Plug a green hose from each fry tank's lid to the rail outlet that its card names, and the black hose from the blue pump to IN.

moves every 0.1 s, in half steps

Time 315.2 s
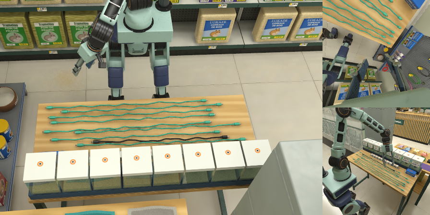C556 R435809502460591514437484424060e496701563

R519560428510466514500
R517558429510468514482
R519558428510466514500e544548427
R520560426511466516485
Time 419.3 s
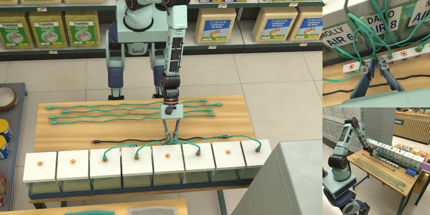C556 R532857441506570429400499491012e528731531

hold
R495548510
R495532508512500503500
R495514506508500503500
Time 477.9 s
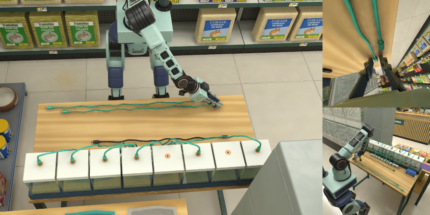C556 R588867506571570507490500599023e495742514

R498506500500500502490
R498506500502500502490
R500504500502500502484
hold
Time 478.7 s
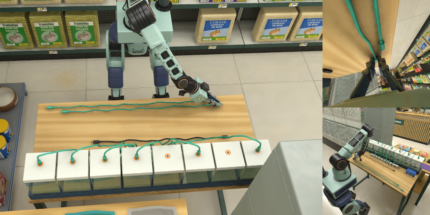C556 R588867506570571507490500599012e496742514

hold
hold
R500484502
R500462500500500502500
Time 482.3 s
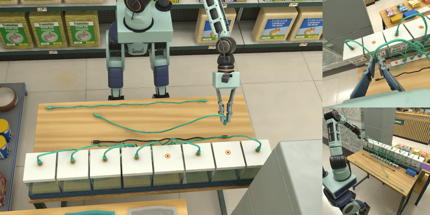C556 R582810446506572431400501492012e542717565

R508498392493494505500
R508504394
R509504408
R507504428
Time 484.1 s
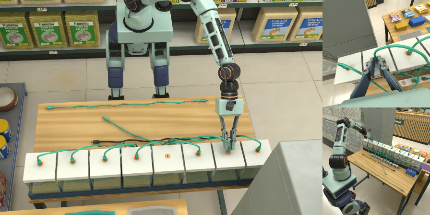C556 R584816422507571430400500490012e544732543

R500528502504500502500
R500542502508500503500
R500554502510500503500
R498560504512500503500
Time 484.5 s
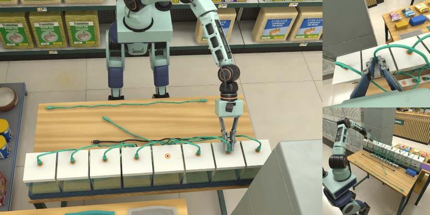C556 R584818421507571430401500490012e544733542

R498560504
R497560506
R497558506
R498540504512502503500
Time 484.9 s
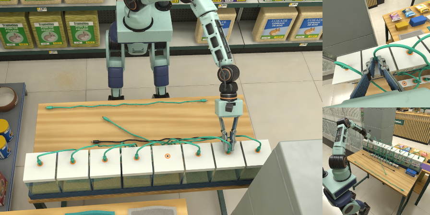C556 R584818421507570429401500490012e544734542

R498520502508502503500
R498506502504502500500
R498498500500502500500
R500496500
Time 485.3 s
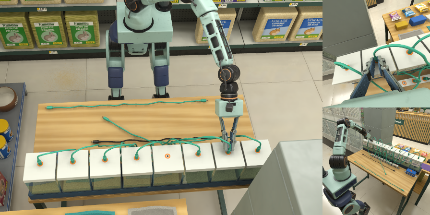C556 R584818421507571430400500491012e544733543

R500494500
hold
hold
R498494500498500500512
hold
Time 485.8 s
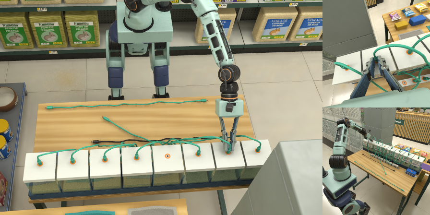C556 R584818421507571429400500491015e544733543

hold
R500504502
R501502512
R497498530502500502500
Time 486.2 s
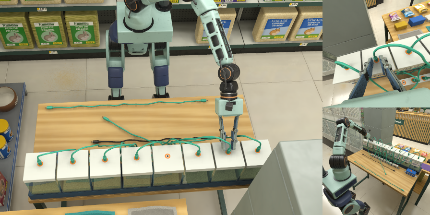C556 R584817422506571429400500491024e544732544

R495490558504498502500
R492486584504498502500
R491482600504498502500
R490482608506496505500
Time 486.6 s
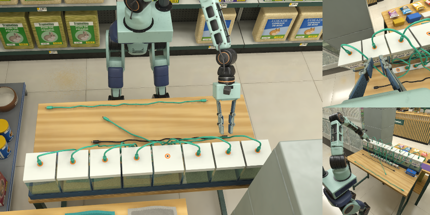C556 R583814439507572431401499489024e544722556

R486482605508496505500
R478486606511496507500
R461494589517494512500
R442506561523488516500
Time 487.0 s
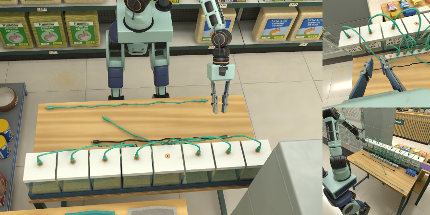C556 R576811462505579439402494483024e536711569

R427516533528484519500
R424518517530484521500
R423520509530484521500
R425520507528484519500
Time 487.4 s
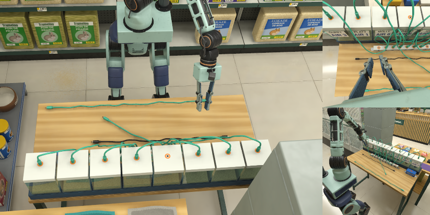C556 R559816466499590457406484469024e524707563

R423520507530484519500
R423520507530484519500
R423522507528484521500
R423522507528482521500
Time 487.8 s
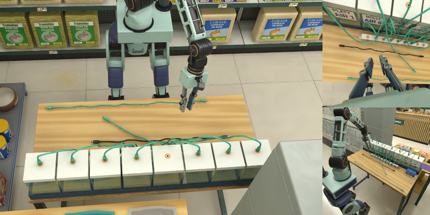C556 R543820468490597476414480454024e518709555

R425520507528484519500
R423520507528484519500
R423520509528484519500
R421522507528484521500
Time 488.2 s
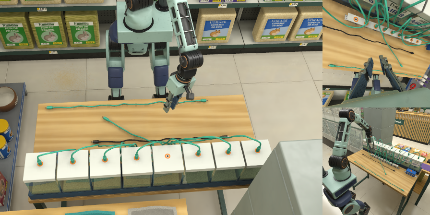C556 R526824470478597496423480439024e516713546

R421526507526484521500
R419532508528484521500
R419536508528484521500
R417542506528484519500
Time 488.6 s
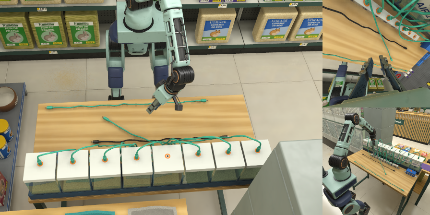C556 R508831471463592513434484426024e516720536

R415548506526484519500
R413554508526482521500
R413558510526482521500
R411562508526484519500
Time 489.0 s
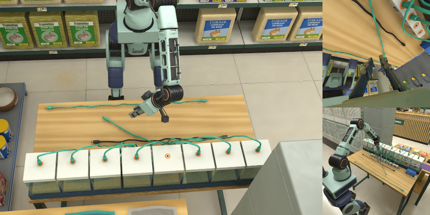C556 R489843473448582525446492416024e515731526

R419556506524486518500
R429548505523486516500
R451534503515490511500
R470520503507494507500
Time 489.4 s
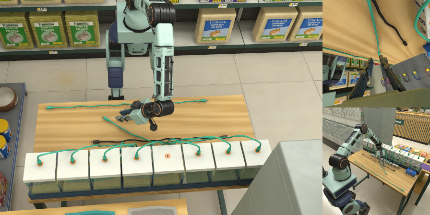C556 R476853474438572532453499412024e515743517

R486510503504496502500
R494504501
R496502500
hold
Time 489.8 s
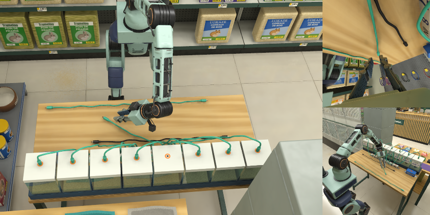C556 R474854474437571532455500411024e515744516

R500500500
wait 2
R487508505500502502500
R473520507500504502500
R457530512500506500500
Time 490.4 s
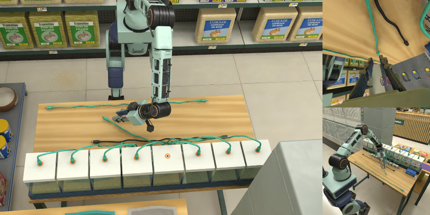C556 R471855475437570533453500412024e514745515

R449536513500506500500
R453538514500506500500
R467536509500506500500
R481532506
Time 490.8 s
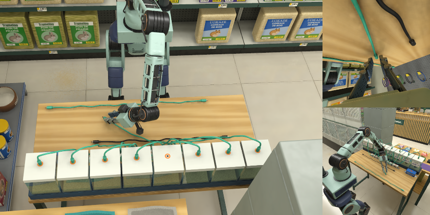C556 R463862478439570536450500414024e509750512

R494526501
hold
R502506500
R502506500500500498490
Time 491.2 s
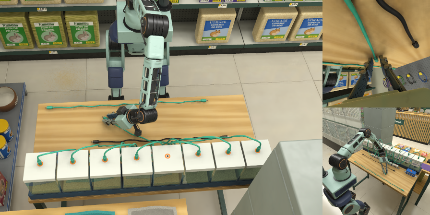C556 R461866478439570536449500414024e509752511

R502506500500500498490
R502506500500500498490
R502504502500500498484
hold
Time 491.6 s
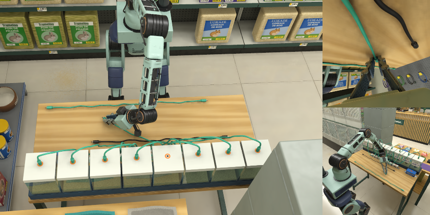C556 R461866478439570536449500414014e509752511

hold
hold
hold
R502504502
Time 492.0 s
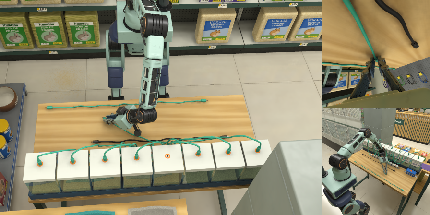C556 R461866478439571536449500414012e509752511

hold
hold
R502484502
R504458500
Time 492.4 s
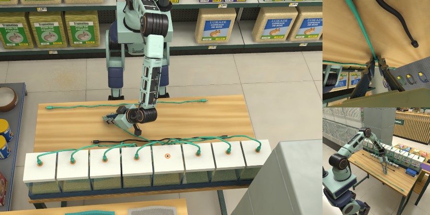C556 R461864478439571536449500414012e509751512

R513428495494504497500
R527412491487510493500
R541418488481516488500
R550434485477520484500
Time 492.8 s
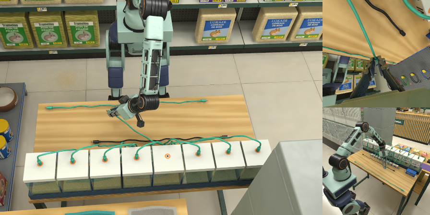C556 R468847476447578532442494419012e507737519

R554440481475522484500
R556438479474522481500
R554440481474520481500
R552442481474520481500
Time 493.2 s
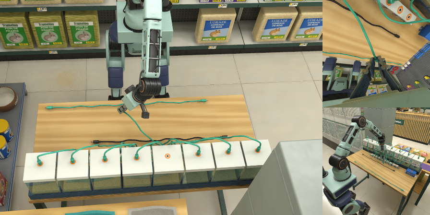C556 R479834472463590522429487431012e505724529

R554442479473522483500
R558440479471522483500
R564446480474522481500
R575448477474520481500
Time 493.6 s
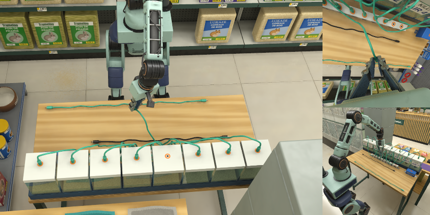C556 R491823468476597509418485445012e503715539

R587452474474520481500
R597460475475520484500
R605470474477518486500
R607480474479516486500
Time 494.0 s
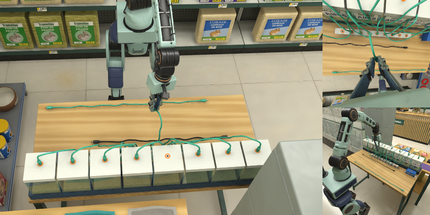C556 R514814462489599492408486462012e506710546

R609488474481514488500
R609492476483512488500
R613494475483512488500
R609494476485512489500
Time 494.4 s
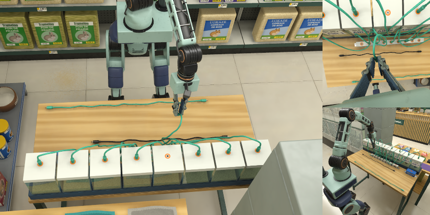C556 R538812456495598480404490473012e513711547

R609494476485510491500
R609494476483510490500
R609494476483512488500
R609494476483512488500
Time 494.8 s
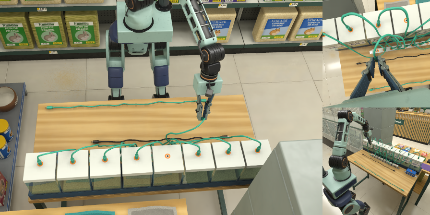C556 R559811451499596470402494481012e523715546

R611494474483512488500
R599500475481510490500e556526507
R546522478475508492500
R484546482469506491500
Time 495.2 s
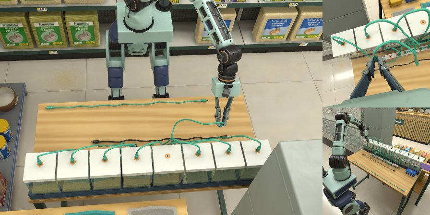C556 R577814446503589454400498490012e534720548

R435560488469502493500
R418568492472500495500
R426584497476500498500
R442592499478500500500
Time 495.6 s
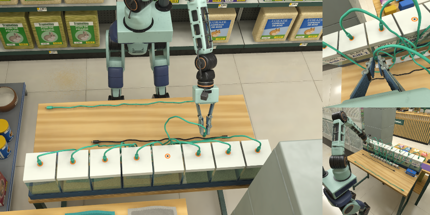C556 R564827444506579439400501491012e536719553

R460588498482500500500
R478570498486500499500
R486548499490500499500
R492528499
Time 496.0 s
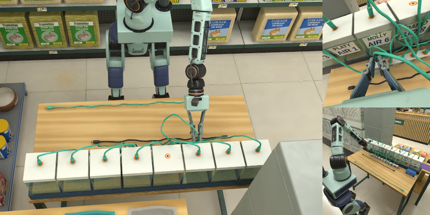C556 R558843444507571430400500490012e550730554

R496512500498502502500
R498508500
hold
hold
hold
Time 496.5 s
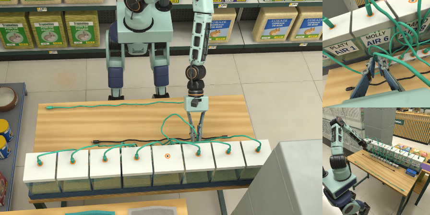C556 R557845444506571430400500491012e552732554

hold
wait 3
R500516498
R500532498
R500538498500498500500
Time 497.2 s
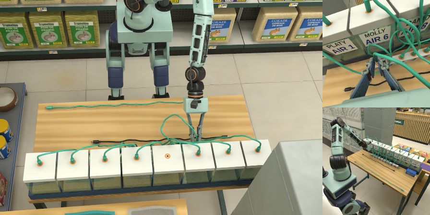C556 R557848443506571430400500491012e554735553

R502532500
R500524500
R502518500
R502520502502500500500
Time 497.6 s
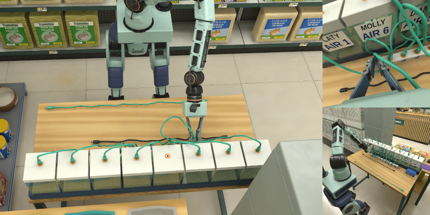C556 R557854443507571430400500490012e556739551

R500526504506500501500
R499538506508500501500
R499550508510500503500
R499556510512500505500
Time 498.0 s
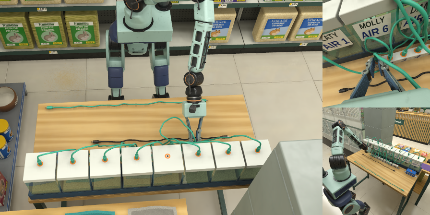C556 R557855443507571429400501491012e556740550

R499560510514500505500
R497554510
R497550510
R497534508510498503500
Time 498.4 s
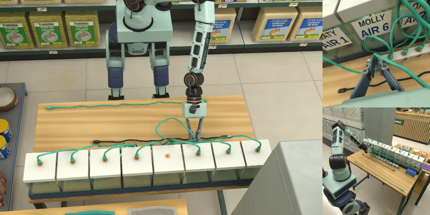C556 R557856443507571429400501491012e557741550

R500514504508498503500
R500502502504500502500
R500494500500500500500
R500492500
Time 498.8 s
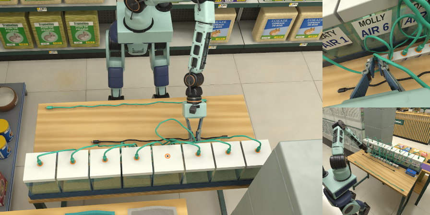C556 R557856443507571430400500490012e556740550

hold
hold
R500492500498500500512
hold
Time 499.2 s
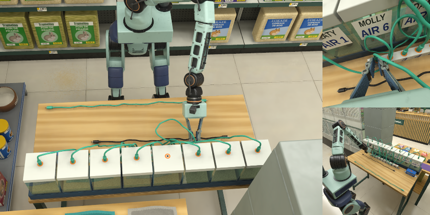C556 R557856443507571430400500490014e556740550

hold
hold
R499496508
R498480522
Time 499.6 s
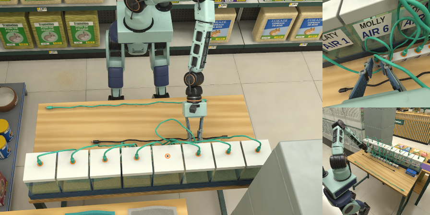C556 R557854444507571430400500491024e556739551

R496456542
R494436560
R493422570
R493420574
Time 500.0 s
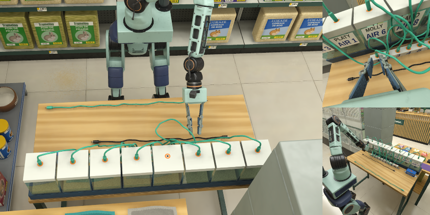C556 R557844454507571429400501490024e553727563

R493420576502502500500
R493422578504504498500
R494442568511510493500
R495476550519518486500
